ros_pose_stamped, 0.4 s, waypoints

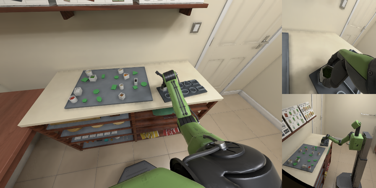R 609 -386 58, 21 12 -97, 49 -87 0, 41, tips 15 17 124, 23 74 125, 6 73 125, -10 43 56. Base. Head -18 48. Camera 125 -25 592, 64 -21 -74, -31 -95 0
pose: {position: {x: 0.6087, y: -0.3857, z: 0.0577}, orientation: {x: -0.960, y: -0.252, z: -0.120, w: 0.032}}
gripper: {position: 0.0414}
thumb: {thumb_x: 0.0147, thumb_y: 0.0171, thumb_z: 0.1243}
index: {index_x: 0.0234, index_y: 0.0736, index_z: 0.1252}
middle: {middle_x: 0.0060, middle_y: 0.0735, middle_z: 0.1251}
ring: {ring_x: -0.0101, ring_y: 0.0430, ring_z: 0.0558}
base: {forward: 0.0000, left: 0.0000, turn_left: 0.000}
head: {pan: -0.314, tilt: 0.839}

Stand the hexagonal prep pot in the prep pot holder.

pose: {position: {x: 0.6082, y: -0.3851, z: 0.0455}, orientation: {x: -0.960, y: -0.252, z: -0.120, w: 0.034}}
gripper: {position: 0.0263}
thumb: {thumb_x: 0.0153, thumb_y: 0.0391, thumb_z: 0.1194}
index: {index_x: 0.0225, index_y: 0.0630, index_z: 0.1232}
middle: {middle_x: 0.0055, middle_y: 0.0629, middle_z: 0.1221}
ring: {ring_x: -0.0100, ring_y: 0.0431, ring_z: 0.0557}
head: {pan: -0.312, tilt: 0.840}
